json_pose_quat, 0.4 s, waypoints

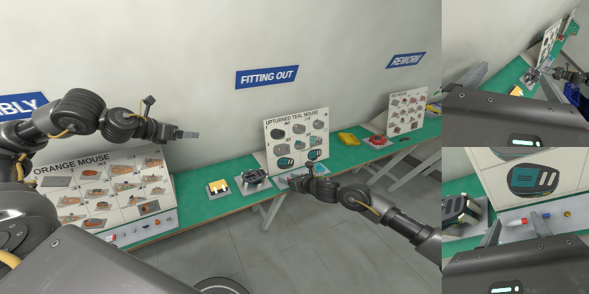R 660 -125 42, 60 49 -63, 64 -77 0, 62. L 503 310 321, 77 -37 -52, -30 -93 21, 110. Base. Camera 129 29 642, 70 26 -66, 35 -94 0
{"right": {"position": [0.660, -0.125, 0.042], "rotation": [0.145, -0.850, -0.306, -0.404], "gripper": 0.062}, "left": {"position": [0.503, 0.310, 0.321], "rotation": [0.168, 0.867, -0.086, 0.461], "gripper": 0.110}, "base": [0.000, 0.000, 0.000]}

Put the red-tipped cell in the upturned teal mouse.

{"right": {"position": [0.664, -0.122, 0.033], "rotation": [0.145, -0.849, -0.306, -0.405]}}
